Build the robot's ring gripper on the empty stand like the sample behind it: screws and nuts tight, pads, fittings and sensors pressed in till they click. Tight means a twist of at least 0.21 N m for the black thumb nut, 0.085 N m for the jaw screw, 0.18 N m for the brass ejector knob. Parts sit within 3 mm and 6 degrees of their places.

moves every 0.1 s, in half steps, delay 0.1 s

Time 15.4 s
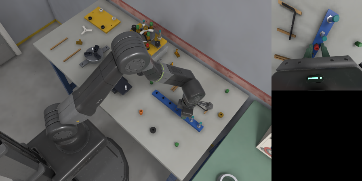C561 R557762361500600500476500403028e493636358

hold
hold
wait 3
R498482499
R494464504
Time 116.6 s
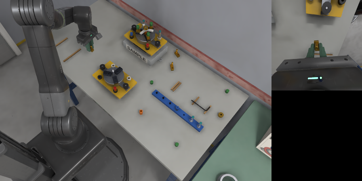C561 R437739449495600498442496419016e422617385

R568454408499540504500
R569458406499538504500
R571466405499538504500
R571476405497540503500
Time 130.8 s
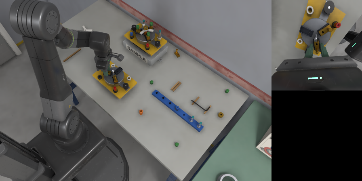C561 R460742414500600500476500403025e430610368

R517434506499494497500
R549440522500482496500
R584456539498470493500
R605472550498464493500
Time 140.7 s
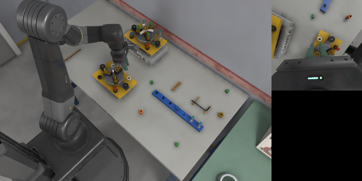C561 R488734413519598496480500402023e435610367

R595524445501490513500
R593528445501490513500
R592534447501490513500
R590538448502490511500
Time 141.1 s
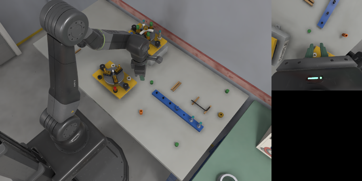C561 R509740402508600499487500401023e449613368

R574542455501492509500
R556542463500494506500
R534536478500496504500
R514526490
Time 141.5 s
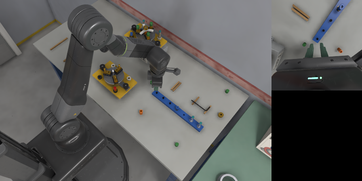C561 R524749393501600500492500400023e465620369

R503512497500500500500
R498502499
hold
hold
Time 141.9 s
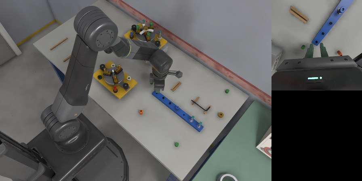C561 R525751393500600501493501400023e469622370

R498500499
hold
hold
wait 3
R496508499
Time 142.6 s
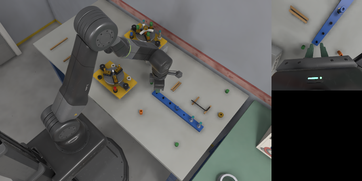C561 R525752393500600501493501400023e469622371

R496520499
R496534499
R498540499
R498534499
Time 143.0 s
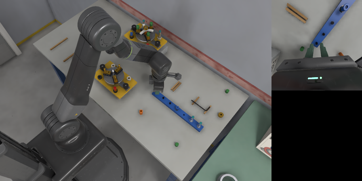C561 R524757393500600500493500400023e471624372

R498522499498500499500
R496510499
R498502499500500500500
R498498499
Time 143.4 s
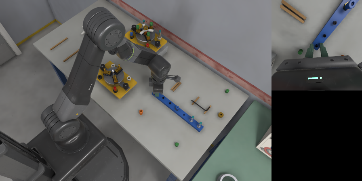C561 R524762393500600500493500400023e474627375

R498498499500500500478
hold
hold
hold
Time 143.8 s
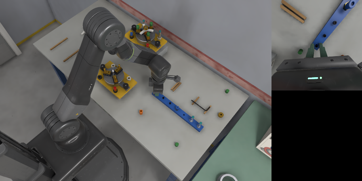C561 R524761393500600500493500400009e474627375

hold
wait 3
R498482499
R496462500500496500500
R475436510500480500500
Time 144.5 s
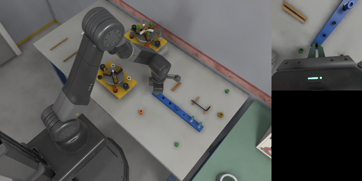C561 R524759393500600500493500400009e473626374

R450418520500462500500
R422418533500440500500
R406430542500424500500
R395444547500416500500
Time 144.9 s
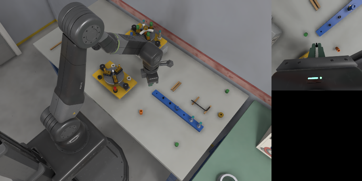C561 R512743398501600500527500404009e459617369

R390450549499414502500
R388456550499410502500
R390462551499410502500
R398476545499416502500
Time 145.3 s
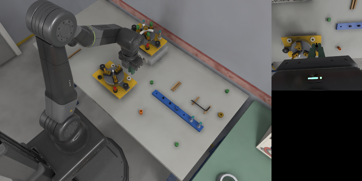C561 R489733409501600500580499440009e442610364

R411490539502428501500
R440506525501452503500
R470516512501476503500
R491516507500490500500
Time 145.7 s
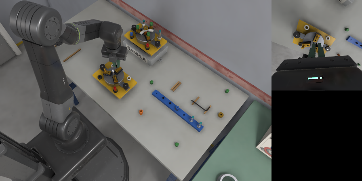C561 R473732416501600500598499480009e433608362

hold
R499500497500500500500
hold
hold
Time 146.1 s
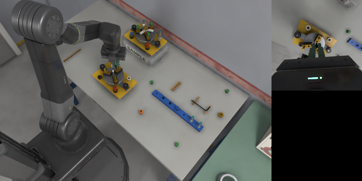C561 R472733417501600500599499483009e433609364

hold
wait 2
R502510501
R503520503
R501522503
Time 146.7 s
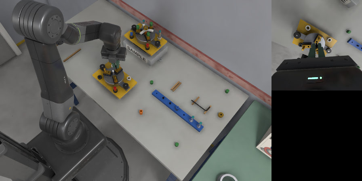C561 R473735417501600500598499483009e433609365

R500518500
hold
hold
hold
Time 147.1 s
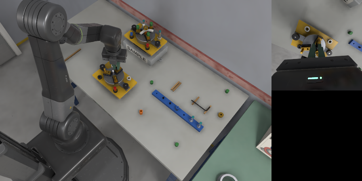C561 R473738417501600500598499483009e435610368

hold
R501506498
R501512498
R499516497
R498512499
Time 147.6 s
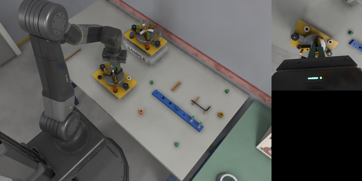C561 R473740417501600500598499483009e435611369

R500506500
hold
hold
R500504500502544501500
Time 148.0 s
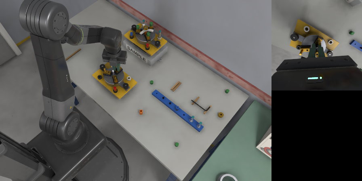C561 R473740417501600500598499483009e436611370

R500504500502588501500
R500504500500606500500
R500504500500608500500
R500504500500608500500
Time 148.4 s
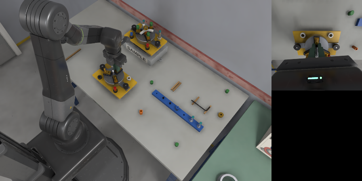C561 R473741417501600500571499430009e436611370

R500504500500600500510
R500504500502564501506
R500502500502524501500
hold
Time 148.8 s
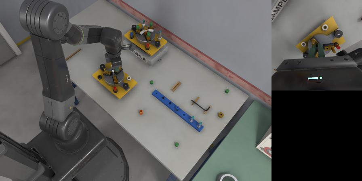C561 R473741417500600500521500402009e436611370

R500502500500502500500
hold
R498500499500494500500
R495500496500466500500
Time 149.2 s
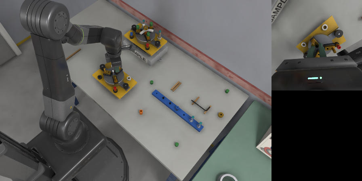C561 R473741417500600500521500402015e436611370

R495500492500436500500
R493500491502422501500
R493500491502426501500
R500500489500454500500
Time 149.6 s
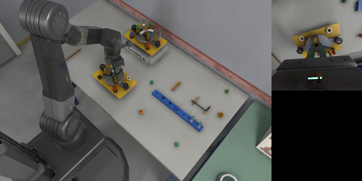C561 R472741416500600501562501421015e435611370

R507498492
R517498506
R523498519
R513500522
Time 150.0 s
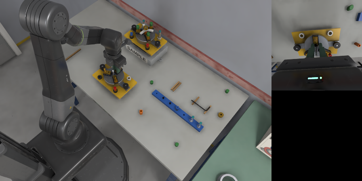C561 R473741416499600500572501431015e436611370

R494500515
R477498498
R475498480
R486498475
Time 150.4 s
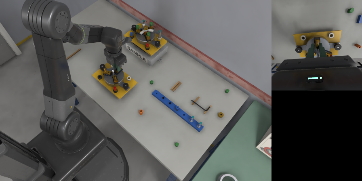C561 R473741418500600500572500430016e436612371

R502498482
R520500499
R525500518
R513500522
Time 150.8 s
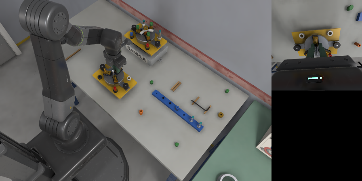C561 R473741416500600500572501430015e436611370

R494500517
R477498498
R475498480
R486498475
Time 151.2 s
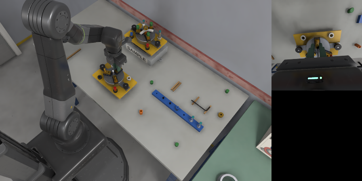C561 R473741418500600500572500430016e436612371

R503498480
R522500499
R525500518
R513500522
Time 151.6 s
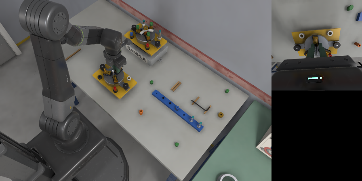C561 R473741416499600501572501430015e436611370

R494500517
R477498498
R473498480
R484498475
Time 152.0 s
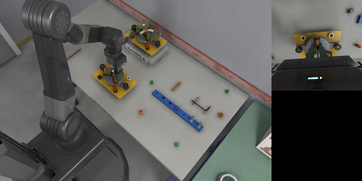C561 R473741418500600500572500430016e436612372

R504498482
R522500499
R525500518
R511500521
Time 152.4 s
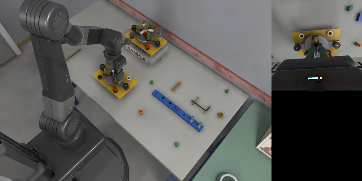C561 R473741416500600500572501430015e436611370

R494500517
R477498498
R473498480
R484498475
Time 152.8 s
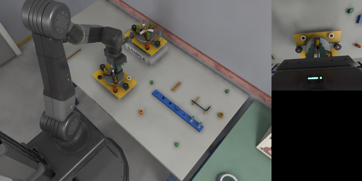C561 R473741418500600500572500430016e436612372

R505498481
R522500499
R525500518
R513500522
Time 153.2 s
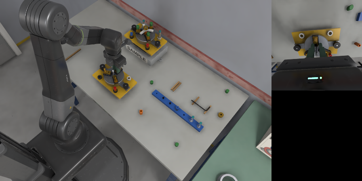C561 R473741416500600501572501430015e436611370

R494500517
R477498498
R473498480
R484498475
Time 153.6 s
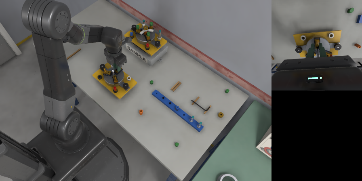C561 R473741418500600500572500430015e436612372

R502498482
R522498499
R525500518
R513500522
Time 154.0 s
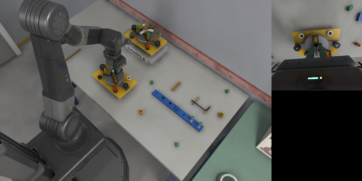C561 R473741416500600501572501430015e436611370

R494500517
R477500498
R473498480
R486498475
